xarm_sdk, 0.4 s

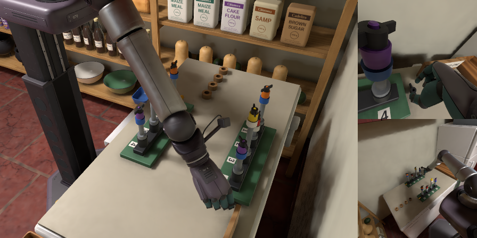R 745 -208 44, 20 22 -96, 80 -60 3, 15, tips 15 26 125, 15 68 126, 6 44 74, -10 40 66, -21 39 59. Base. Camera 870 -681 739, -36 66 -66, 88 48 0
arm.set_servo_cartesian([745.1, -207.7, 44.2, 178.2, -17.1, 53.5])
arm.set_gripper_position(133)
arm.move_thumb(14.6, 25.9, 124.7)
arm.move_index(15.3, 68.1, 125.8)
arm.move_middle(6.4, 43.6, 74.0)
arm.move_ring(-9.8, 39.8, 65.7)
arm.move_little(-21.2, 39.1, 59.2)
base.move(0.0, 0.0, 0.0)

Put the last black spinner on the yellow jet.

arm.set_servo_cartesian([746.1, -208.2, 27.3, 178.2, -17.1, 53.6])
arm.set_gripper_position(44)
arm.move_thumb(14.7, 31.9, 124.7)
arm.move_index(15.3, 60.2, 125.9)
arm.move_middle(6.3, 43.7, 74.2)
arm.move_ring(-9.8, 40.0, 65.1)
arm.move_little(-21.0, 39.1, 59.2)
base.move(-0.1, 0.0, 0.0)
